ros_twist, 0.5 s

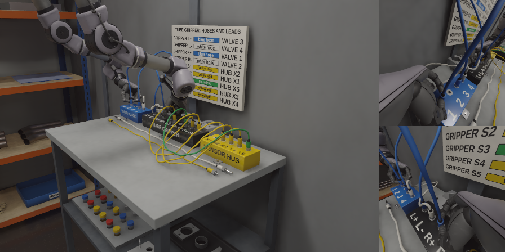R 441 -139 940, -36 46 -81, 87 47 -13, 2, tips 12 34 109, 22 56 111, 5 45 63, -12 43 56, -28 40 51. L 439 124 942, -41 -56 -72, -86 49 11, 2, tips 12 -34 108, 22 -56 111, 5 -45 62, -12 -43 56, -28 -40 51. Base. Camera -278 -1142 1309, 62 72 -32, 76 -65 1

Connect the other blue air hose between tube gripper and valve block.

right_twist: {linear: {x: 0.000, y: 0.000, z: 0.000}, angular: {x: 0.00, y: 0.00, z: 0.00}}
right_gripper: {position: 0.010}
right_thumb: {thumb_x: 0.001, thumb_y: -0.012, thumb_z: -0.002}
right_index: {index_x: 0.002, index_y: 0.017, index_z: -0.001}
right_middle: {middle_x: 0.000, middle_y: 0.000, middle_z: 0.002}
right_ring: {ring_x: 0.000, ring_y: 0.000, ring_z: 0.000}
right_little: {little_x: 0.000, little_y: 0.000, little_z: 0.000}
left_twist: {linear: {x: 0.000, y: 0.000, z: 0.000}, angular: {x: 0.00, y: 0.00, z: 0.00}}
left_gripper: {position: 0.010}
left_thumb: {thumb_x: 0.003, thumb_y: 0.016, thumb_z: 0.001}
left_index: {index_x: 0.002, index_y: -0.018, index_z: 0.001}
left_middle: {middle_x: 0.000, middle_y: 0.000, middle_z: 0.002}
left_ring: {ring_x: 0.000, ring_y: 0.000, ring_z: 0.000}
left_little: {little_x: 0.000, little_y: 0.000, little_z: 0.000}
cmd_vel: {linear: {x: 0.000, y: 0.000}, angular: {z: 0.000}}
